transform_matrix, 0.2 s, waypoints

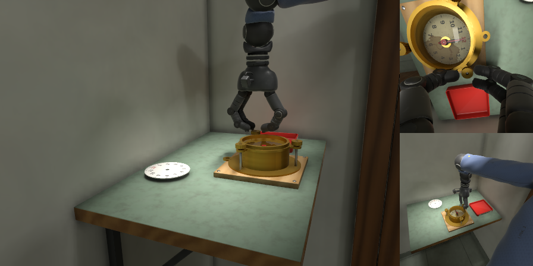R 760 -37 85, 0 0 -100, 83 56 0, 26, tips 0 -25 159, 15 23 160, -15 23 160. Base. Camera 41 374 279, 92 -31 -23, -33 -94 -3
matrix: -0.558 0.830 0.003 0.760 0.830 0.558 -0.001 -0.037 -0.002 0.002 -1.000 0.085; gripper: 0.026; thumb: 0.000 -0.025 0.159; index: 0.015 0.023 0.160; middle: -0.015 0.023 0.160
base: 0.000 0.000 0.000

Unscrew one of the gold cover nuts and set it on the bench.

matrix: -0.389 0.921 0.001 0.759 0.921 0.389 0.000 -0.037 -0.001 0.001 -1.000 0.085; gripper: 0.016; thumb: 0.000 -0.019 0.159; index: 0.015 0.018 0.160; middle: -0.015 0.018 0.160
base: 0.000 0.001 -0.001
